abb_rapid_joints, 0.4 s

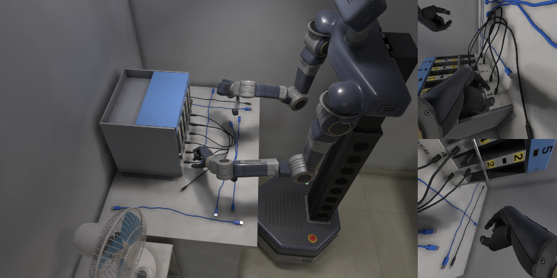R joints -27 14 -2 102 -52 -99 13, 446 -203 185, -12 -61 -78, 97 -24 4, 9, tips 15 30 124, 15 64 125, 7 44 74, -10 40 66, -21 39 60. L joints 5 13 4 78 54 -63 -132, 564 135 82, 75 -6 -66, 5 100 -3, 9, tips 15 -30 125, 15 -64 125, 7 -43 74, -10 -40 66, -22 -39 60. Torso joints 630. Base. Camera 391 948 1234, 8 -63 -77, -99 -11 -2
T_ROB_R: MoveAbsJ [-26.6,13.8,-2.1,102.0,-52.4,-98.7,13.0], vmax, fine, tool0;
T_ROB_R: g_MoveTo 8.9;
T_ROB_R: Set_thumb [15.3,30.1,124.5];
T_ROB_R: Set_index [15.0,64.0,125.5];
T_ROB_R: Set_middle [6.6,43.9,74.1];
T_ROB_R: Set_ring [-9.9,40.1,66.0];
T_ROB_R: Set_little [-21.0,38.6,59.9];
T_ROB_L: MoveAbsJ [4.8,12.7,4.2,77.9,53.9,-62.7,-132.1], vmax, fine, tool0;
T_ROB_L: g_MoveTo 8.9;
T_ROB_L: Set_thumb [15.0,-29.6,124.8];
T_ROB_L: Set_index [15.4,-63.5,125.3];
T_ROB_L: Set_middle [6.6,-43.4,73.8];
T_ROB_L: Set_ring [-9.9,-40.0,66.0];
T_ROB_L: Set_little [-21.5,-39.2,59.6];
Set_torso [630.4];
Set_base [0.0,0.0,0.0];

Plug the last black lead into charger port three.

T_ROB_R: MoveAbsJ [-26.0,16.5,0.3,97.6,-56.5,-108.5,22.5], vmax, fine, tool0;
T_ROB_R: g_MoveTo 8.4;
T_ROB_R: Set_thumb [14.9,30.1,124.9];
T_ROB_R: Set_index [14.8,63.9,125.4];
T_ROB_R: Set_middle [6.5,44.0,74.3];
T_ROB_R: Set_ring [-9.9,40.1,65.5];
T_ROB_R: Set_little [-20.7,38.6,59.8];
T_ROB_L: MoveAbsJ [5.5,13.5,4.6,76.9,54.2,-63.5,-132.8], vmax, fine, tool0;
T_ROB_L: g_MoveTo 8.4;
T_ROB_L: Set_thumb [14.8,-29.6,124.8];
T_ROB_L: Set_index [15.3,-63.6,125.3];
T_ROB_L: Set_middle [6.6,-43.4,73.9];
T_ROB_L: Set_ring [-9.9,-39.9,65.9];
T_ROB_L: Set_little [-21.3,-39.2,59.7];
Set_base [0.1,0.0,0.0];
